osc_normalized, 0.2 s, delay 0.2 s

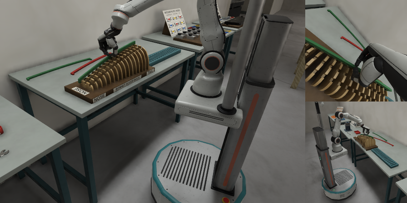R 663 -17 945, -8 -20 -98, 97 -25 -3, 0, tips 25 52 154, 26 78 157, 9 64 89, -14 61 79, -31 60 72. Base. Camera 2 1064 1381, 28 -81 -51, -93 -35 6

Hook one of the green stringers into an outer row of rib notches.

[-0.017, -0.001, -0.005, 0.000, 0.000, 0.000, 1.00, 0.000, 0.000, 0.000, 0.000, 0.000, 0.000, 0.000, 0.000, 0.000, 0.000, 0.000, 0.000, 0.000, 0.000, 0.000, 0.000, 0.000, 0.000]
